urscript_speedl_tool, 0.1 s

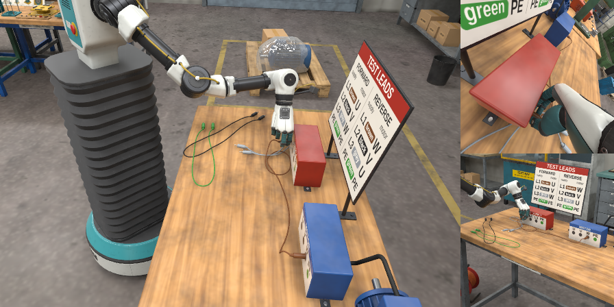R 216 722 1026, 2 98 19, -5 19 -98, 9, tips 15 34 124, 25 58 126, 5 58 125, -11 43 56, -22 42 51. Base. Camera 780, 1 61 79, 100 -2 0

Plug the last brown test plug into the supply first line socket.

speedl(in_tool([0.018, -0.005, -0.005, 0.00, 0.00, 0.00]), a=5)
rq_move(255)
set_thumb([0.000, 0.000, 0.000])
set_index([0.000, 0.000, 0.000])
set_middle([0.000, 0.000, 0.000])
set_ring([0.000, 0.000, 0.000])
set_little([0.000, 0.000, 0.000])
set_base([0.000, 0.000, 0.00])
